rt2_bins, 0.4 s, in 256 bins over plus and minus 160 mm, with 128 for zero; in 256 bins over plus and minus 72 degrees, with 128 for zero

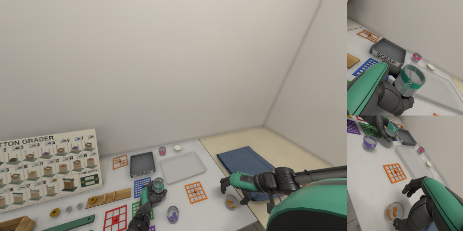R 249 -382 81, 0 1 -100, 89 46 0, 59, tips 15 10 124, 24 84 125, 7 84 125, -10 40 66, -21 39 59. L 416 -115 45, 30 -87 -40, -94 -33 0, 27, tips 15 -24 123, 23 -63 124, 7 -68 124, -10 -43 56, -22 -42 51. Base. Camera 105 -36 618, 80 -35 -48, -39 -92 2

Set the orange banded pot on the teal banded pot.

0 126 126 127 128 128 129 99 128 128 128 128 128 128 128 128 128 128 128 128 128 128 128 128 128 128 128 128 128 223 128 128 128 128 128 128 128 128 128 128 128 128 128 128 128 128 128 128
